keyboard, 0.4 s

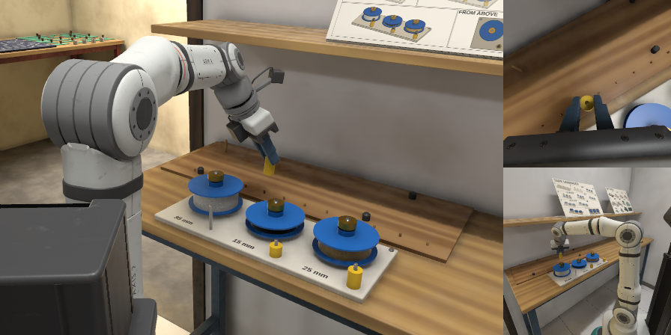R 48 341 893, 44 86 27, 50 2 -87, 20. Base. Camera 438, 1 38 92, 100 -3 0

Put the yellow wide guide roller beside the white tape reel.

> a51 r13 s69 k1 e16 l2 x9
